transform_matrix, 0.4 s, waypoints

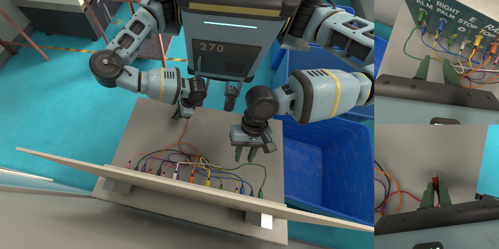R 312 -165 60, 14 -42 -90, -94 -33 1, 13. L 499 121 210, 44 6 -90, 15 -99 0, 30. Base. Camera 675 -13 765, -42 -12 -90, -21 98 -3
right matrix: 0.304 -0.942 0.142 0.312 -0.842 -0.335 -0.423 -0.165 0.446 0.009 -0.895 0.060; gripper: 0.013
left matrix: 0.885 0.150 0.441 0.499 0.135 -0.989 0.064 0.121 0.446 0.003 -0.895 0.210; gripper: 0.030
base: 0.000 0.000 0.000

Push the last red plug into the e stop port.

right matrix: 0.611 -0.735 0.294 0.333 -0.658 -0.678 -0.327 -0.025 0.440 0.007 -0.898 0.088; gripper: 0.000
left matrix: 0.860 0.289 0.421 0.447 0.258 -0.957 0.129 0.259 0.440 -0.002 -0.898 0.213
